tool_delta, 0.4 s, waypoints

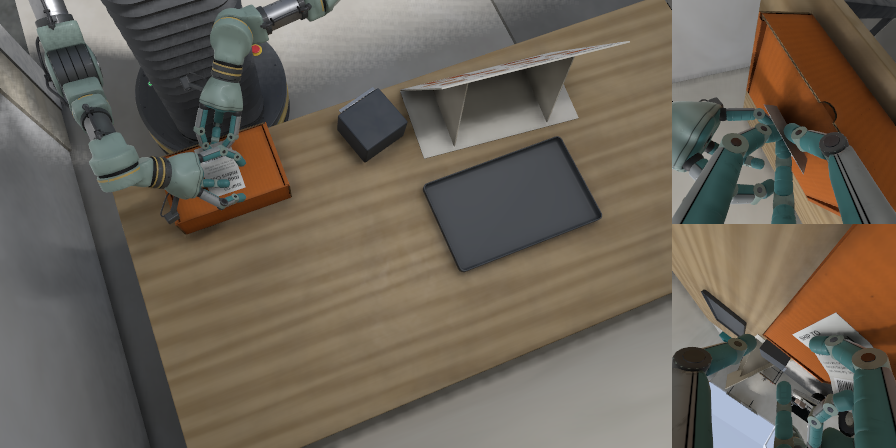R -188 1033 378, 75 64 14, -36 21 91, 64, tips 0 -41 147, 33 20 146, -35 20 147. L -235 1040 453, -23 60 -76, -16 75 64, 1, tips 0 9 148, 7 -5 147, -7 -4 147. Base. Camera 1956, 2 96 27, 100 -2 0

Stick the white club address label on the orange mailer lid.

R505502506500500500505t500500500i508502501m500500500 L500493501492501495526t500517498i513494499m486493499 B500500500
